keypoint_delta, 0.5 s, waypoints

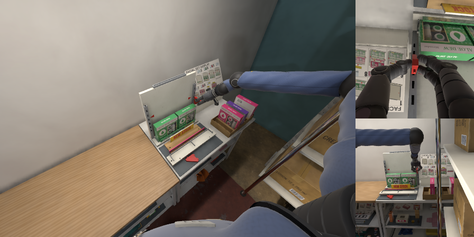R 172 656 822, -42 77 49, -78 -2 -63, 8, tips 0 -16 176, 15 15 178, -15 15 178. Base. Camera 1750, 0 72 69, 100 0 0

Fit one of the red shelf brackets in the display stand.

R496500506494500495506500505t500523489i500482493m500481492 B500500500
